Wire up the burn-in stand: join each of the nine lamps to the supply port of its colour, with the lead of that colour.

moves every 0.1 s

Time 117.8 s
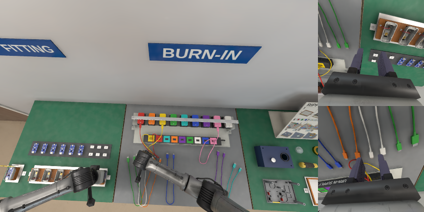C568 R480724249501600500401501512034e551660215 L422700232500600501400500504038e358613201 E500569

R500518500
hold
hold
hold
R500506500500501501488
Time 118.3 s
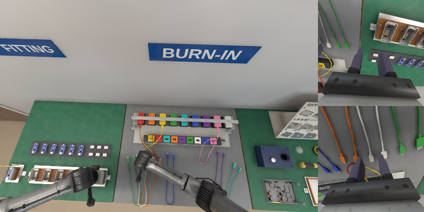C568 R479727249501600500401501512034e550660215 L422700232500600501400500504038e358613201 E500569

R501513500499502501500
R501516500
R500514500500501500500
R500512500
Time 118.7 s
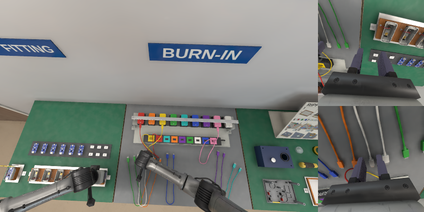C568 R480733249500600500401500514023e549660215 L422700232500600501400500504038e358613201 E500569

R501510500
hold
hold
hold
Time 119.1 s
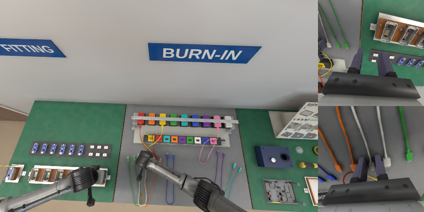C568 R480735250500600500401500514022e548660215 L422700232500600501400500504038e358613201 E500569

R500500500500500500478
hold
hold
hold
hold
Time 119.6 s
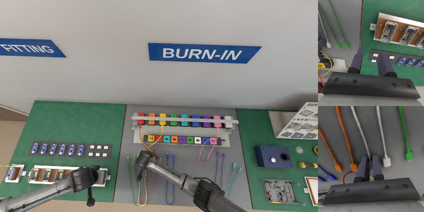C568 R480735250500600500401500514011e548660215 L422700232500600501400500504038e358613201 E500569

hold
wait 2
R500491497 L514504505
R499480494 L529509510
R501467493e512502494 L544512515501500499500
